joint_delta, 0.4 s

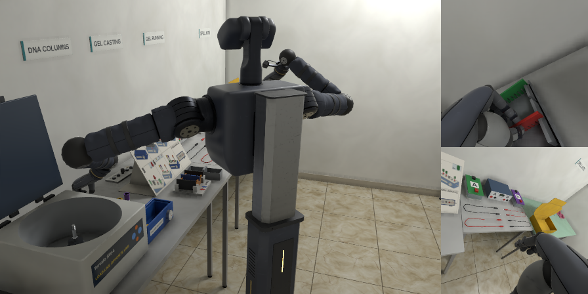R joints 51 71 -18 117 72 -95 31, 480 -376 392, 0 0 -100, 100 0 0, 96, tips 15 -12 123, 21 106 124, 4 106 125, -13 107 122, -28 104 102. L joints 39 71 -68 100 25 -73 107, 478 502 53, 4 7 -100, -49 -87 -8, 0, tips 15 -36 125, 16 -53 126, 6 -44 74, -10 -40 66, -21 -39 60. Torso joints 721. Base. Camera -952 634 750, 84 -44 -33, -46 -89 0

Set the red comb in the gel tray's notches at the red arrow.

R499501501500501501500500t500500500 L514520514532520477483500t501489496i502511495m500500497r500500497l500500497 B500500500
